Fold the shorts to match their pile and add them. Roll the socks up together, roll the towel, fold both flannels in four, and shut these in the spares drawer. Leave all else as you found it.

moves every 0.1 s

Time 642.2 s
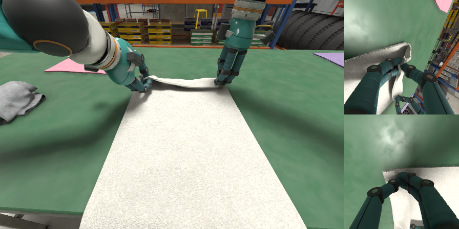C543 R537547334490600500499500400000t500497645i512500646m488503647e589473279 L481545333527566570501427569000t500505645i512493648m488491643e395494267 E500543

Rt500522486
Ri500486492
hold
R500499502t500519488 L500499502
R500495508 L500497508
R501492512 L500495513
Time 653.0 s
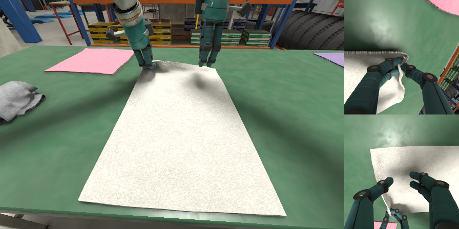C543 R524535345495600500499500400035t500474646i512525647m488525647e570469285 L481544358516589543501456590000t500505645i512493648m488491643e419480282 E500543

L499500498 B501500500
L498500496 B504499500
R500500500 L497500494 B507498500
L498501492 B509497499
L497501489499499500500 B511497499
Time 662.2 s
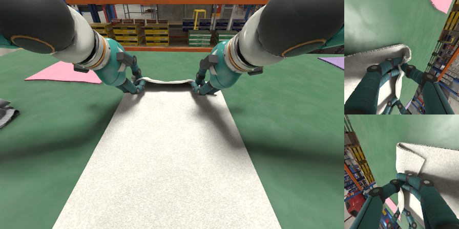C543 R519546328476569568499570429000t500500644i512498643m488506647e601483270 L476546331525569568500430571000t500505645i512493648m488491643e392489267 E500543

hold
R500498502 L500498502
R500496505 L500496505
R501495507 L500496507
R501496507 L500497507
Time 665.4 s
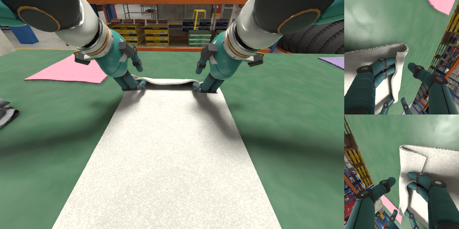C543 R520544331478575563500564423025t500479645i512520646m488521646e600478273 L476544333523575563500436577025t500522645i512479646m488479646e394485269 E500543

R500500489493501499500 L501500488492499502500
R500500489493501499500 L501500489493499501500
R500500490494501499500 L500500491495499501500
L499500495497499501500
R500500499499500499500
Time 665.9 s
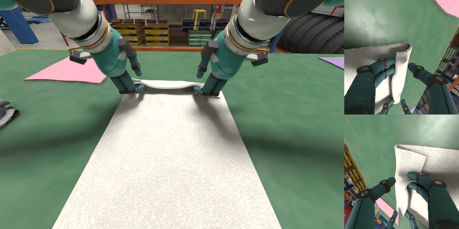C543 R520544326480581556499557418025t500479645i512520646m488521646e600476273 L476544328520581556500443582025t500522645i512479646m488479646e395483271 E500543

L501500500
hold
hold
hold
R500500505e498496502 L500500504e501495502
R500500511 L500500509
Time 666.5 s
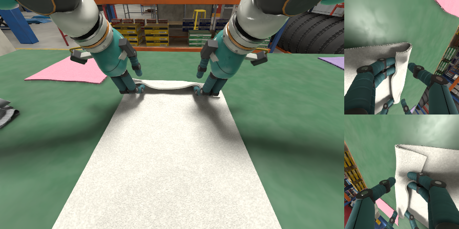C543 R520544327481581555500556417025t500479645i512520646m488521646e599475274 L476544329520581556500443582025t500522645i512479646m488479646e395482271 E500543

R500499514 L500499512
R499499515 L500500513
R499499515 L499500514
R500499515 L500500513
R500499513 L500499512
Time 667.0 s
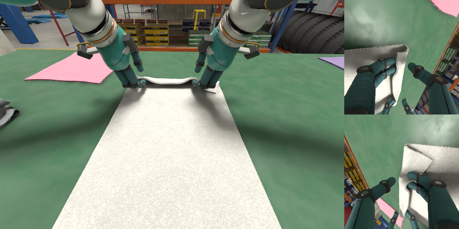C543 R520544335481581555500556417025t500479645i512520646m488521646e596474275 L476544336520581555500443582025t500522645i512479646m488479646e398482273 E500543

R500500511 L500499510
R500500507 L500500505
hold
L500500500
hold
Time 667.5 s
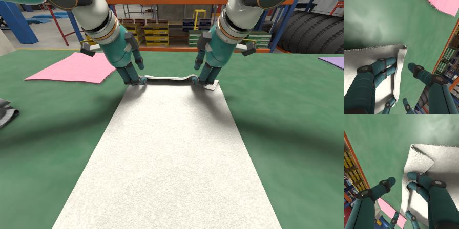C543 R520543338481581555500556417025t500479645i512520646m488521646e595474276 L476544338520581556500443582025t500522645i512479646m488479646e399481273 E500543

hold
hold
hold
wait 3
R505500500
R510499501
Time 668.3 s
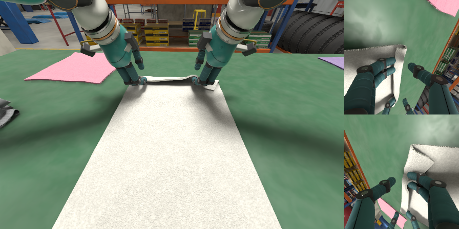C543 R521543338481581555500556417025t500479645i512520646m488521646e596474276 L476544338520581556500443582025t500522645i512479646m488479646e399481273 E500543

R512499502e508494496
R513499502
R514499501
R516500500
R516500500
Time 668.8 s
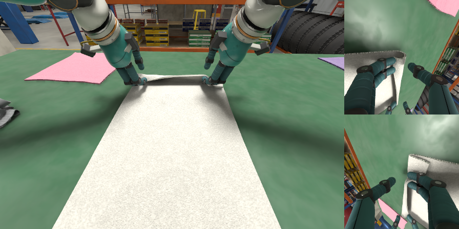C543 R529543339481581555500556417025t500479645i512520646m488521646e601472273 L476544338520581555500443582025t500522645i512479646m488479646e399482273 E500543

R516500500
R515500500
R515499501
R514499501
R514500500e508494495
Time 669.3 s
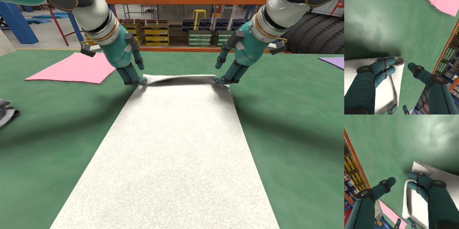C543 R537543339481581556500557418025t500479645i512520646m488521646e607470269 L476544338520581556500443582025t500522645i512479646m488479646e399482273 E500543

R513501500
R511500500
R506500500
hold
R500500500
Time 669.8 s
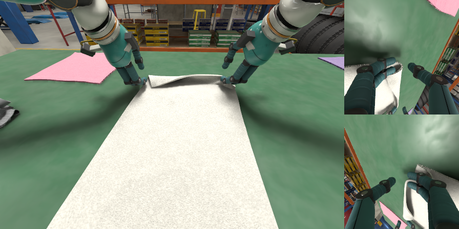C543 R542543339481581555500556417025t500479645i512520646m488521646e610469267 L476544338520581556500443582025t500522645i512479646m488479646e398481273 E500543

hold
hold
hold
R496500499 L498489499t500506500i500494500m500494500
R492500499 L497479497t500510500i500490500m500490500
R491499498 L497479497499500500500m500491500
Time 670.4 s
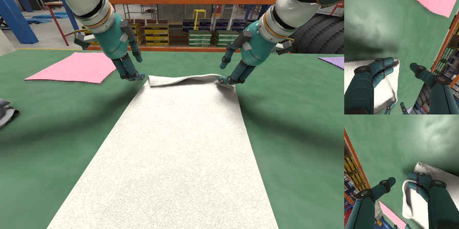C543 R539543338481581555500556417025t500479645i512520646m488521646e609469268 L475538338520581555500443582038t500528645i512474646m488473647e397479273 E500543

R491500498499500500500 L498486498497500500500
R489500498497500500500 L499491500494500500500
R489500499495501499500 L500496501491500501500
R490500499494501499500 L501498502489500501500e509489507
R490501498494500499500 L502499502488500500500
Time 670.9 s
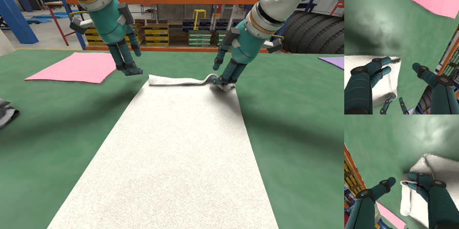C543 R534543337482585549500550413025t500479645i512520646m488521646e604469271 L475535338519588543500456590045t500532645i512470646m488470647e399474275 E500543

R490501498495500499500 L503499501488500500500
R489502498494501499500 L504499501488500501500
R490502498494501498500 L505498502489500501500
R491502498495500499500 L505499502489500500500
R492502498495500499500 L506500501489500500500
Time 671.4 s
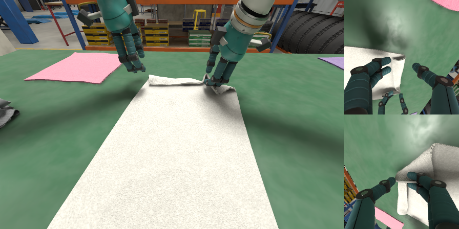C543 R528544336484590540500540409025t500479645i512520646m488521646e598469275 L477534338519596522501477597045t500532645i512470646m488470647e406472279 E500543

R493502498495501499500e489496506 L507500501490500501500
R494502498495501499500 L507500502492500501500
R495502499496500499500 L506500502493499500500
R497501499 L504500501
R499500500 L502500500499500500500
